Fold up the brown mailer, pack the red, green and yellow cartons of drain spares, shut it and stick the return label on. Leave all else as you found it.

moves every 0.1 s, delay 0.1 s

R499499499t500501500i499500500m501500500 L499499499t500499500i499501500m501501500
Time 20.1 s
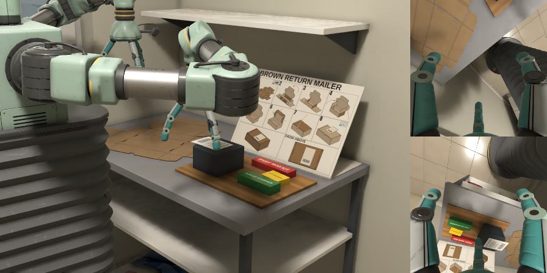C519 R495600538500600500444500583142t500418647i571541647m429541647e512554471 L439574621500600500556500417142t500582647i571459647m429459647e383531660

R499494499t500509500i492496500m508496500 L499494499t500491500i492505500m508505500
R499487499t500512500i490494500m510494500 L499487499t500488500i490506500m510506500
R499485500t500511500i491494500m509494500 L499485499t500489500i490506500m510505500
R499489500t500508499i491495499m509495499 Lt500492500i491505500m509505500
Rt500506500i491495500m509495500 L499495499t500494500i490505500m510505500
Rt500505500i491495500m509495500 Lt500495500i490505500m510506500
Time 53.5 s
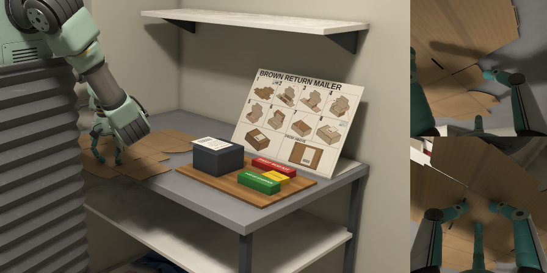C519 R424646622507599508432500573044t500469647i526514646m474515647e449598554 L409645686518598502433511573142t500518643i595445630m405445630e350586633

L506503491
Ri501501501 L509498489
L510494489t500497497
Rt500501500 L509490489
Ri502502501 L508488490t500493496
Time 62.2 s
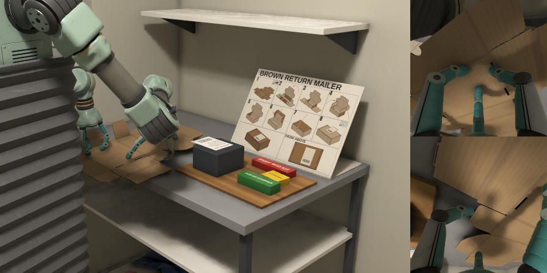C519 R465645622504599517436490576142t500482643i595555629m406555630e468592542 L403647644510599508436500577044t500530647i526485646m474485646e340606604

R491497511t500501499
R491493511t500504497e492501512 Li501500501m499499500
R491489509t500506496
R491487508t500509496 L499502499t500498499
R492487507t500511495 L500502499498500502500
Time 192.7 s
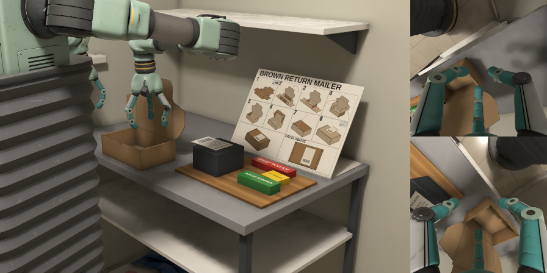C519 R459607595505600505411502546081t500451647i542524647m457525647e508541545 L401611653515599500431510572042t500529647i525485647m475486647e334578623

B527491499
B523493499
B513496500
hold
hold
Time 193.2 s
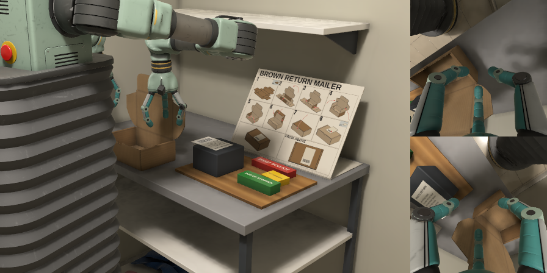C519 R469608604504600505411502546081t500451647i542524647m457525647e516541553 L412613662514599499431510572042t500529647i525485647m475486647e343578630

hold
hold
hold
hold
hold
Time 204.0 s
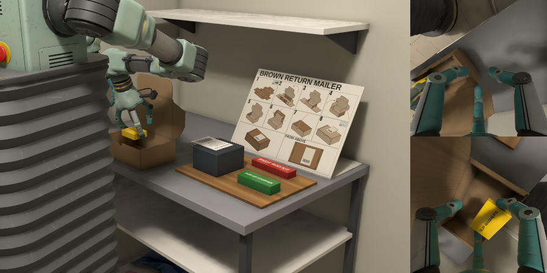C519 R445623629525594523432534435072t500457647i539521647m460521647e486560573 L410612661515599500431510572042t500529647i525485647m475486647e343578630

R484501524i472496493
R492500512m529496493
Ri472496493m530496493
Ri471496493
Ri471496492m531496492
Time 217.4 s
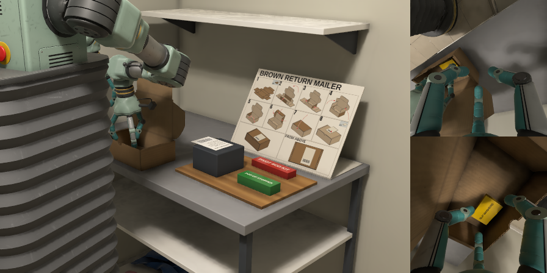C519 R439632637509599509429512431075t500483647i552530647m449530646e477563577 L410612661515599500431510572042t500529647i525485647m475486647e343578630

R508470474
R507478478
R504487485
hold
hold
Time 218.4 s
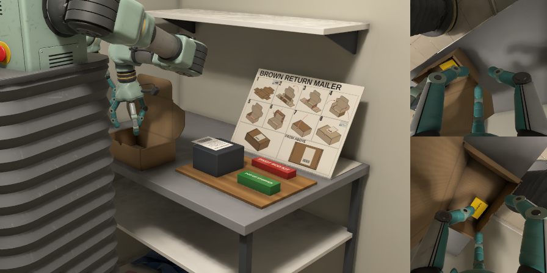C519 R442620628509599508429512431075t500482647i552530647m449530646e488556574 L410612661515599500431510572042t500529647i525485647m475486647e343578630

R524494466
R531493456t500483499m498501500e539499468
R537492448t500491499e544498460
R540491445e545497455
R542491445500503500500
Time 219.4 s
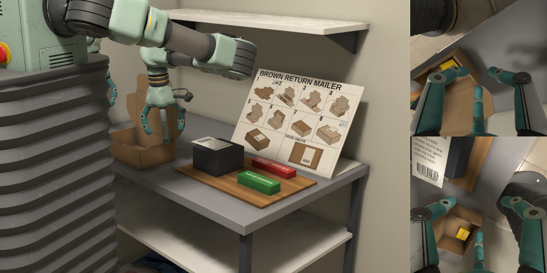C519 R472615594509599509418512444093t500445647i547527647m453527647e518552544 L410612661515599500431510572042t500529647i525485647m475486647e343578630

R545500497504543503500
R549501500505550504500
R552501501505555504500e510497473
R555501501505557504500
R554501501506557504500
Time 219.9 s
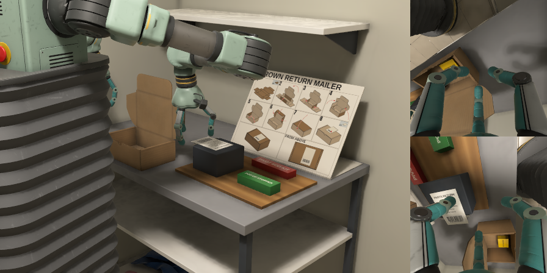C519 R492616593509599509401509509093t500445647i547527647m453527647e524549530 L410612661515599500431510572042t500529647i525485647m475486647e343578630

R553501501506558505500
R549502501507558505500
R546502501507558505500
R542502501506558504500
R542502501506558504500
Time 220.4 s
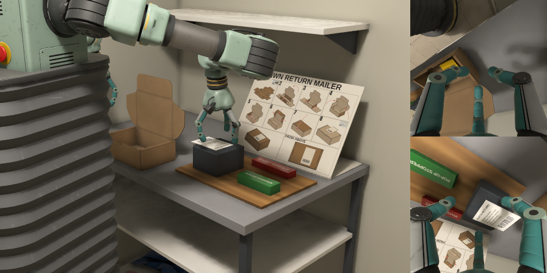C519 R514617594510599510441498581093t500445647i547527647m453527647e527548522 L410612660515599500431510572042t500529647i525485647m475486647e343578630

R543503502507558504500
R546504502507557504500
R551509502507556504500
R556513501506553504500
R557516501506547504500
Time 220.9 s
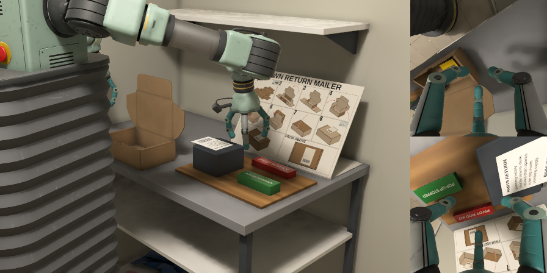C519 R534620595511599510522488597093t500445647i547527647m453527647e528547520 L410612660515599500431510572042t500529647i525485647m475486647e343578630

R554517501505540503500
R546515501505533502500
R538512501504527502500
R528509501503520501500
R520506500502514501500
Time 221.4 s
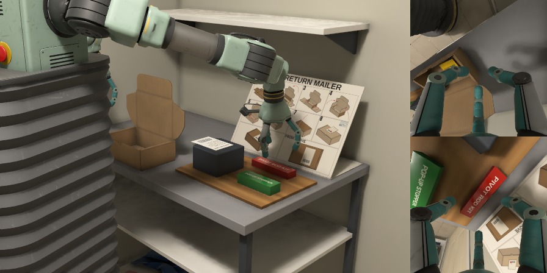C519 R555627596511599510569485571093t500445647i547527647m453527647e526550525 L410612660515599500431510572042t500529647i525485647m475486647e343578630

R510503499501508500500
R504500499
hold
hold
hold
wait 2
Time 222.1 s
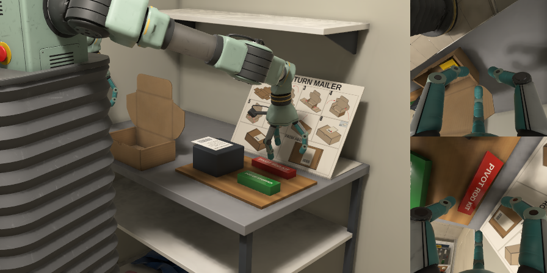C519 R559629596512599510576485564093t500445647i547527647m453527647e524551528 L410612660515599500431510572042t500529647i525485647m475486647e343578630

R497498500
R497498501
hold
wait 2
R498506500
R497515502500501500500
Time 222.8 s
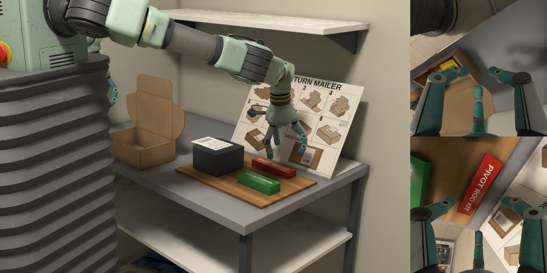C519 R559629597512599510576485564093t500445647i547527647m453527647e524551528 L410612660515599500431510572042t500529647i525485647m475486647e343578630

R497523501
R497525500
R498522499
R498519499
R498516499
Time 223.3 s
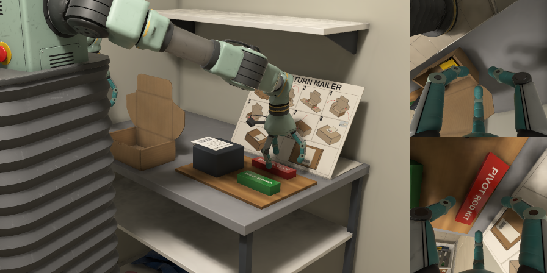C519 R558637597511599510576485563093t500445647i547527647m453527647e521556531 L410612661515599500431510572042t500529647i525485647m475486647e343578630

R499514499
R499509499
hold
hold
hold
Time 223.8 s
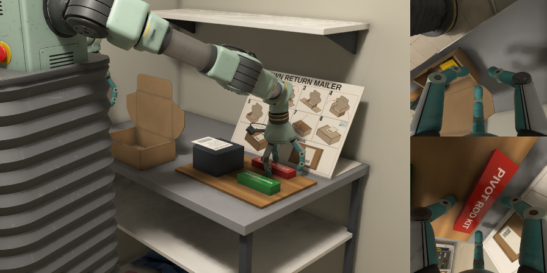C519 R558643597511599510576485563093t500445647i547527647m453527647e519559534 L410612660515599500431510572042t500529647i525485647m475486647e343578630

Rt500509500i493496500m507496500
Rt500512500i490494500m510494500
Rt500512500i490494500m510494500
Rt500512500i490494500m510494500
Rt500512500i490494500m510494500
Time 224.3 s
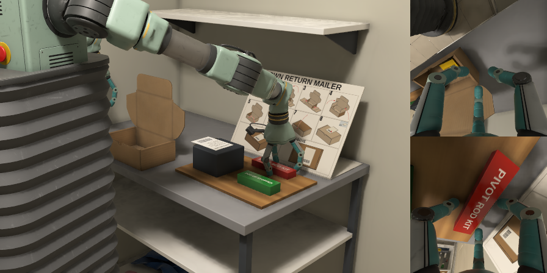C519 R558643597511599509576485563075t500453647i539522647m461523647e519559534 L410612660515599500431510572042t500529647i525485647m475486647e343578630

Rt500512500i489494500m510494500
Rt500512500i494497500m509495500
Rt500504499i495497499m505497499
Rt500509497i490494496m510493496
Rt500514494i483489492m516488492
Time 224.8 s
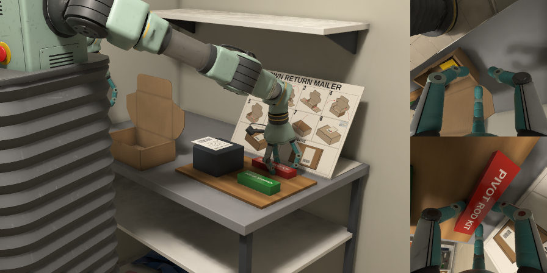C519 R558643597511599509576485563052t500464647i529517647m472518647e519559534 L410612660515599500431510572042t500529647i525485647m475486647e343578630

Rt500516495m516489493
Rt500519494i488489495m512489495
Rt500518495i495489498m506490498
Ri498488499m502489499
Ri498487498m501489498
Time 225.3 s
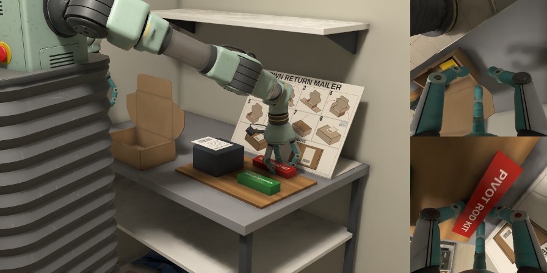C519 R558643597512599510576485563037t500465646i517515643m483515643e519559534 L410612660515599500431510572042t500529647i525485647m475486647e343578630

Ri498486497m501488497
R499497499
R499489499i499486497m500488497
R498479499
R499467499t500519494i500486497m499488498
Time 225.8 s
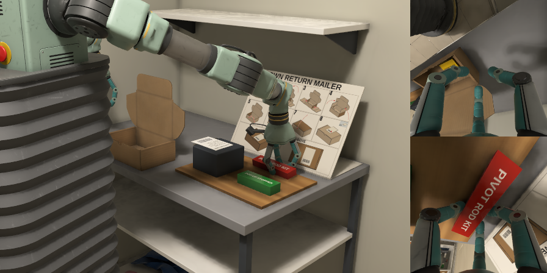C519 R558643597512599510576485563037t500464647i518514644m483513644e519559533 L410612661515599500431510572042t500529647i525485647m475486647e343578630

R498459499
R499448499i501486497m497488498
R496442499
R490443499e513471489
R480451498500499500500
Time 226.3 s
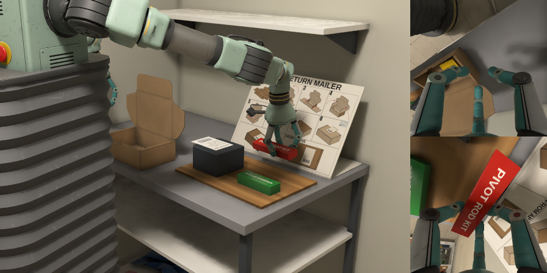C519 R558626597512599510576484563037t500463647i518512644m482512643e525551527 L410612660515599500431510572042t500529647i525485647m475486647e343578630

R466466496
R453480494
R441492492
R434499492500499500500
R431502492t500521493i501488497m499488498
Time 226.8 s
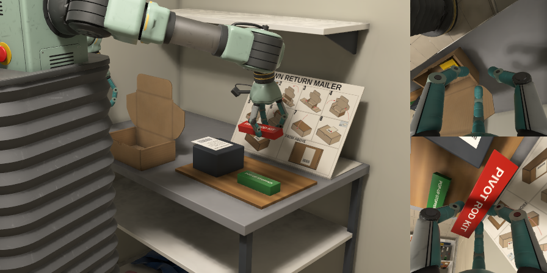C519 R544612596512599510575484564039t500463647i519512644m480512644e529543520 L410612660515599500431510572042t500529647i525485647m475486647e343578630

R430503492499498501500
R430503492
R430503492500498501500
R429503492
R430503492500498500500
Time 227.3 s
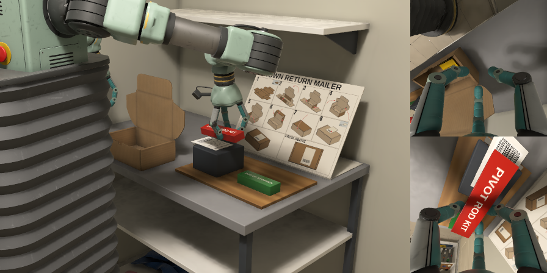C519 R515614592512599510574484565039t500463647i519512644m480513644e528545520 L410612661515599500431510572042t500529647i525485647m475486647e343578630

R430503492
R430503493
R430503496500499501500
R432504502
R438505514500499500500
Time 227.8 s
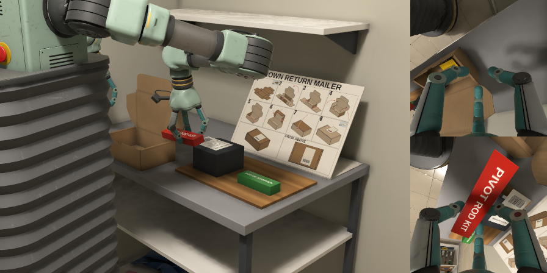C519 R486616590512599511573484567040t500463647i520512644m480512644e524549531 L410612661515599500431510572042t500529647i525485647m475486647e343578630

R445506528500499500500
R457507544
R468508555500499501500e463512549
R478508562e462511544
R483507564500499501500e461510541
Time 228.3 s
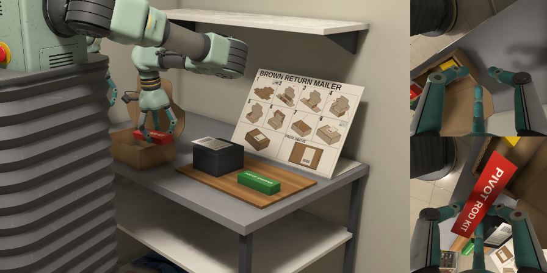C519 R464619603512599511572484568040t500463647i520512644m480512644e512553553 L410612661515599500431510572042t500529647i525485647m475486647e343578630

R486507563e461508538
R488506559501499500500e461507535
R491505548501499500500
R494503535
R497501519
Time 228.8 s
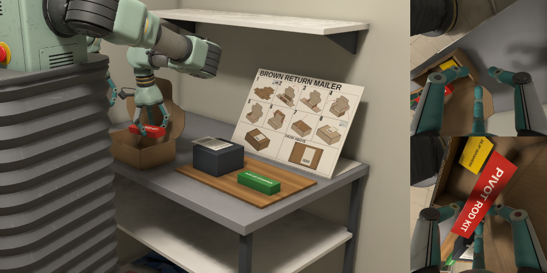C519 R457623629511599510571485568040t500463647i520512644m480512644e495556569 L410612661515599500431510572042t500529647i525485647m475486647e343578630

hold
R500499501
hold
hold
hold
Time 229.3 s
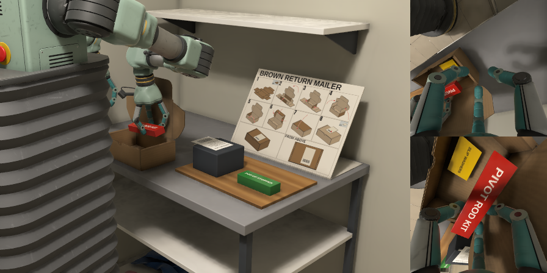C519 R456624634511599511571485569040t500463647i520512644m480512644e492557571 L410612661515599500431510572042t500529647i525485647m475486647e343578630

hold
hold
R502498497
hold
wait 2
R500499499
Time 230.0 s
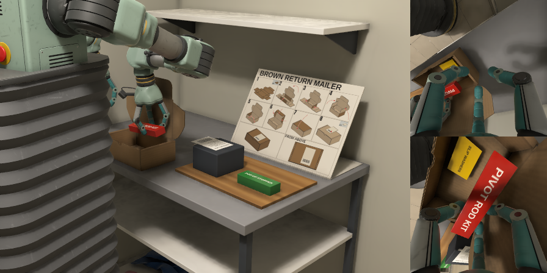C519 R457624634511599511571485569040t500463647i520512644m480512644e492557571 L410612661515599500431510572042t500529647i525485647m475486647e343578630

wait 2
R500507498
R500515498
R500523498
R500527499
R500529499
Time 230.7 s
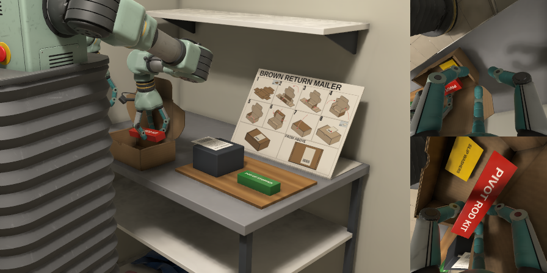C519 R457629634511599511571485569040t500463647i520512644m480512644e491560570 L410612661515599500431510572042t500529647i525485647m475486647e343578630

R500528499
R500523498
R500517498
R500512498
R501510499
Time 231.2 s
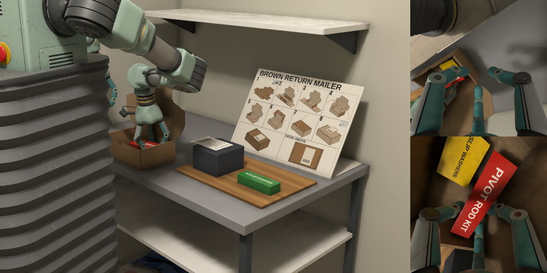C519 R457640634511599511571485569040t500463647i520512644m480512644e487566569 L410612661515599500431510572042t500529647i525485647m475486647e343578630

R500509499
R500509499
R500508499
R500508498t500519494i489493495m512493494
R500506498
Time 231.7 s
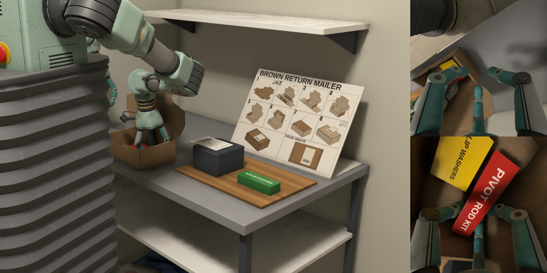C519 R457644634511599511571485569040t500463647i519513643m479512645e485568568 L410612661515599500431510572042t500529647i525485647m475486647e343578630

hold
Ri494489496m507490495
Ri497488497m504489497
hold
hold
Rt500509498i498495498m502495498
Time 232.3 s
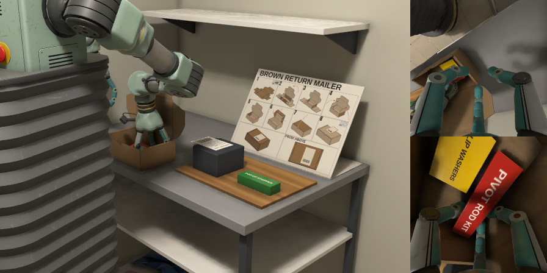C519 R457645634511599511571485569035t500465646i515515643m484514643e485569568 L410612661515599500431510572042t500529647i525485647m475486647e343578630

Rt500501500i499500500m500500499
Rt500498500i501501500m499501500
Rt500497500i503501500m498501500
Rt500496500i504501500m497501500
Rt500491501i514505502m486505502
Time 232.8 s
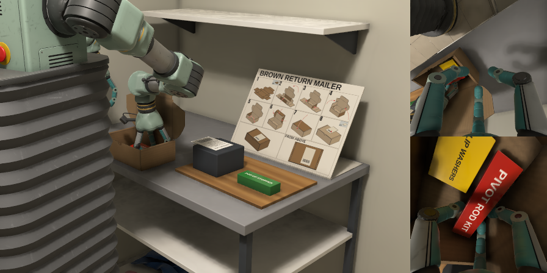C519 R457645634511599511571485569039t500463646i516517643m483517643e485569568 L410612661515599500431510572042t500529647i525485647m475486647e343578630

Rt500489501i519506503m481506503
Rt500488501i521507503m479507503
Rt500488501i519505502m482505502
Rt500489501i515505501m486504501
Rt500497502i506502501m493502501
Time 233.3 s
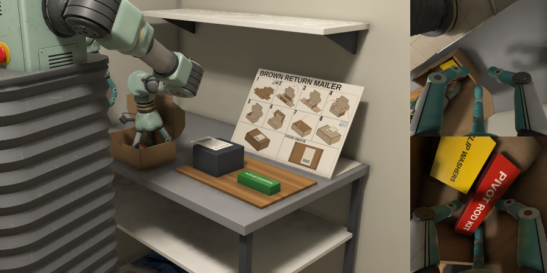C519 R456645634511599511571485569071t500456646i539521646m462521647e485569568 L410612661515599500431510572042t500529647i525485647m475486647e343578630

Rt500503501i492497500m507497499
Rt500512499i479491497m519491496
Rt500521495i470485491m529485490
Rt500522494i474486491m524487491
Rt500494501i511505502m488506502
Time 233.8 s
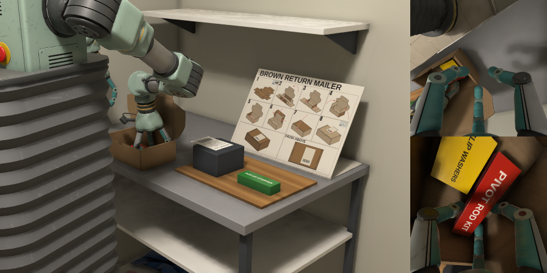C519 R457646634510599510571485569044t500464645i522515643m478515643e485569568 L410612661515599500431510572042t500529647i525485647m475486647e343578630

Rt500493502i521508505m479509505
Rt500492502i525510505m475510506
Rt500492502i514505502m486505502
Rt500492502i503501500m494502501
R501500498501500499500t500489501i501501499m496503499
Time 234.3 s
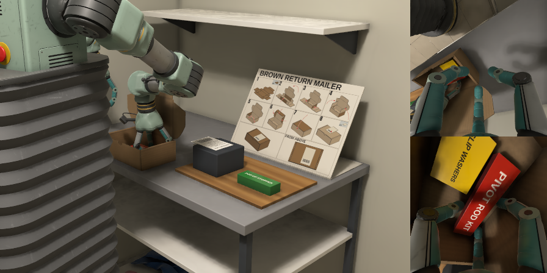C519 R457645634511599511571485569070t500461646i541522647m461521647e485569568 L410612661515599500431510572042t500529647i525485647m475486647e343578630

R500499498502500498500t500488501i499501499
R499498498503500497500t500488501
R499498499503500497500t500490501m498503500
R499497499503500497500t500491501i499501500m499503500
R499497499503500497500t500501500i496499499m504500499
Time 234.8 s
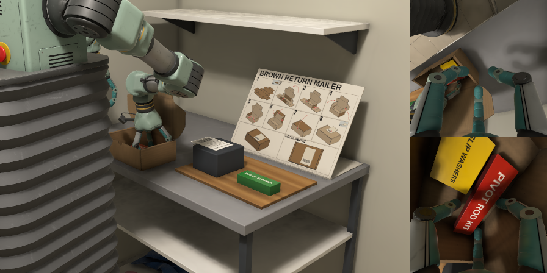C519 R457645634513598513571482568075t500455647i540522646m459522647e485569568 L410612661515599500431510572042t500529647i525485647m475486647e343578630

R499497499503500497500t500508499i491495499m511496498
R499498499t500516497i484491496m517491496
Rt500517496i482489495m519489495
Rt500495501i506503502m494503502
Rt500491502i513506503m488506503
